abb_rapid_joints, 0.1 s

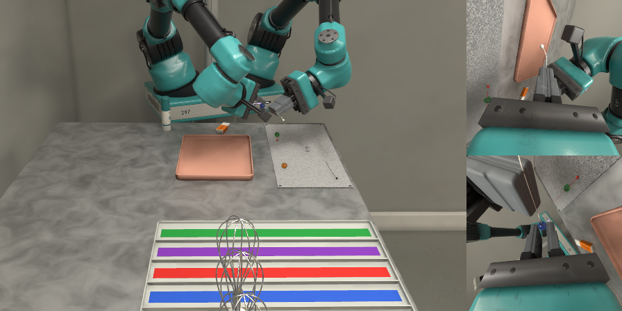R joints -1 52 69 36 90 -26, 650 -124 105, -44 77 -46, 13 -45 -88, 13. L joints -16 56 70 55 51 -21, 719 -99 110, 6 -89 -45, -6 -46 89, 0. Camera 1882 -697 559, -84 35 -41, 38 93 1
T_ROB_R: MoveAbsJ [-1.3,52.2,69.0,35.5,90.3,-26.5], vmax, fine, tool0;
T_ROB_R: g_MoveTo 12.7;
T_ROB_L: MoveAbsJ [-15.7,56.0,69.5,54.6,51.4,-21.1], vmax, fine, tool0;
T_ROB_L: g_MoveTo 0.0;

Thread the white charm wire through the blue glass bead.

T_ROB_R: g_MoveTo 0.4;
T_ROB_L: MoveAbsJ [-15.6,55.7,70.3,54.8,51.2,-21.6], vmax, fine, tool0;
